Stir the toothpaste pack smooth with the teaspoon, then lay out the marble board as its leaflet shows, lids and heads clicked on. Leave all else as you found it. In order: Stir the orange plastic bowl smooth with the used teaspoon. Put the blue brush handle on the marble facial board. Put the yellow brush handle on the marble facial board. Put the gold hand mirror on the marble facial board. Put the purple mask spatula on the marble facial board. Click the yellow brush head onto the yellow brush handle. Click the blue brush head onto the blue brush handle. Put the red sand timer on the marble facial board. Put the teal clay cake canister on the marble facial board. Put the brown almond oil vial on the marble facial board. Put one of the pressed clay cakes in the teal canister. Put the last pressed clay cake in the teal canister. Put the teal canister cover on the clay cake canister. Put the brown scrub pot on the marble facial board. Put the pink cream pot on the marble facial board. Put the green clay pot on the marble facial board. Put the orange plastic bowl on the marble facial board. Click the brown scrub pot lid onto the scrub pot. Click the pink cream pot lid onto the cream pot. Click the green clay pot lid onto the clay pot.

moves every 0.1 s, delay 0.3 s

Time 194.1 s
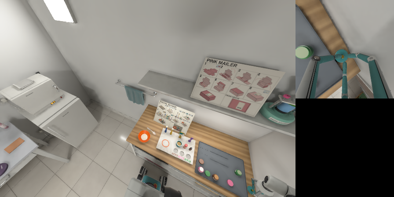C549 R717779242527596487504485401024t500481700i517509699m484509700e640665198

R498515500
R497509500
hold
R497500499
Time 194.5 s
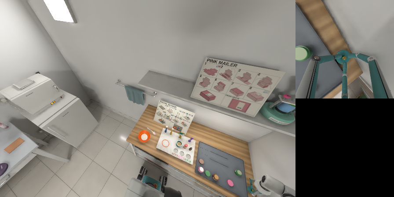C549 R717784242526596487504485401024t500481700i517509699m484509700e640666200

hold
Rt500505500i496498500m504497500
hold
R498499499t500505500i496498500m504497500
Rt500505500i496498500m504497500
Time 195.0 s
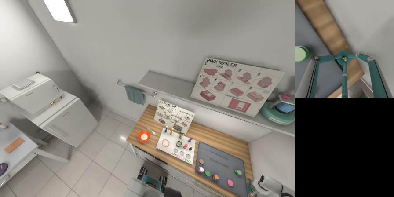C549 R717786243527596487504486401024t500481699i517509699m484509699e641667202

Rt500505500i496498500m504498500
Rt500505500i499500500m504498500
Rt500504498i494496497m506497497
Rt500508496i487492494m512493494
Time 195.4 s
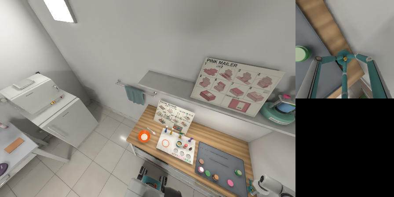C549 R717786243527596487504486401013t500488699i513507700m489506699e641667202

Rt500510495i483490493m514491493
Rt500508497i487493495m511493496
hold
hold
hold
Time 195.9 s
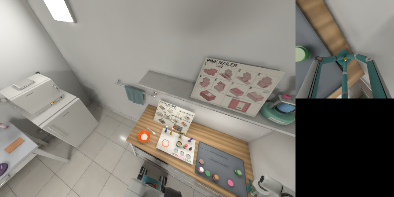C549 R717787243526596487504485401009t500490698i511506699m491505699e641667202

hold
R497497500
hold
hold
R497497499
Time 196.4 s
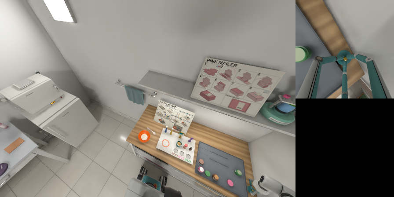C549 R717786243527596487504485401009t500490698i511506699m491505699e641667202

hold
hold
hold
R497491500500499500500
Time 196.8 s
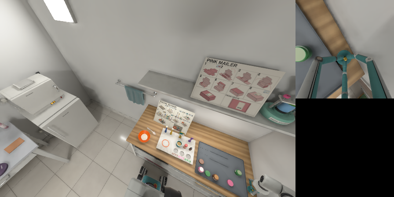C549 R717786243527596487504485401009t500490698i511506699m491505699e641667202

R496482501499498500500
R491466504500494500500
R484451508500490500500m512494495
R477441511500486500500
